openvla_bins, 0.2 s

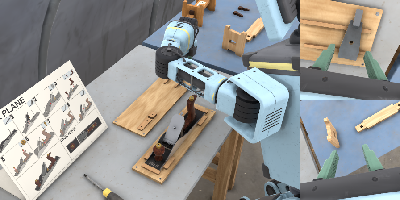R 596 -409 1705, -42 25 87, 77 -40 49, 52. L 158 -150 1723, 0 78 63, 60 -50 62, 63. Base. Camera 1025, 0 -78 -63

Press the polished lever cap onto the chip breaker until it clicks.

128 128 128 128 128 128 121 129 137 135 128 128 128 145 128 128 128
